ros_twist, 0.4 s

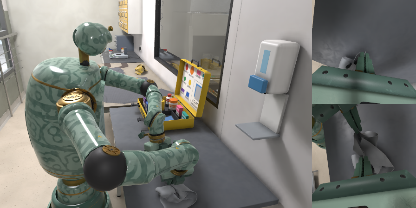R 404 -284 72, -6 46 -89, 99 13 1, 3. L 387 -178 55, 11 -21 -97, 87 50 -1, 2. Base. Camera 223 -944 663, 16 91 -38, 99 -16 3

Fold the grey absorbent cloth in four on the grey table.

right_twist: {linear: {x: 0.000, y: 0.000, z: 0.000}, angular: {x: 0.00, y: 0.00, z: 0.00}}
right_gripper: {position: 0.006}
left_twist: {linear: {x: 0.003, y: 0.026, z: 0.017}, angular: {x: -0.05, y: -0.02, z: -0.34}}
left_gripper: {position: 0.000}
cmd_vel: {linear: {x: 0.000, y: 0.000}, angular: {z: 0.000}}
